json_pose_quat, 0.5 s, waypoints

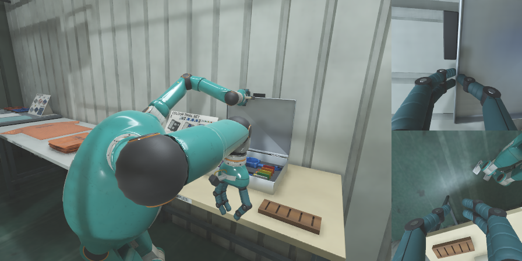R 330 -298 151, 0 0 -100, -58 82 0, 22, tips 0 -20 145, 12 18 146, -12 19 146. L 601 416 403, 61 79 -4, -3 -3 -100, 0, tips 0 9 145, 12 -8 147, -12 -8 147. Base. Camera 177 -792 511, 10 96 -25, 100 -10 1
{"right": {"position": [0.330, -0.298, 0.151], "rotation": [0.001, 0.303, -0.953, -0.001], "gripper": 0.022, "thumb": [0.000, -0.020, 0.145], "index": [0.012, 0.018, 0.146], "middle": [-0.012, 0.019, 0.146]}, "left": {"position": [0.601, 0.416, 0.403], "rotation": [0.656, -0.683, 0.232, -0.222], "gripper": 0.000, "thumb": [0.000, 0.009, 0.145], "index": [0.012, -0.008, 0.147], "middle": [-0.012, -0.008, 0.147]}, "base": [0.000, 0.000, 0.000]}

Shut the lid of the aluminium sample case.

{"left": {"position": [0.601, 0.416, 0.402], "rotation": [0.654, -0.685, 0.233, -0.221], "gripper": 0.029, "thumb": [0.000, 0.026, 0.145], "index": [0.012, -0.027, 0.146], "middle": [-0.012, -0.027, 0.146]}}
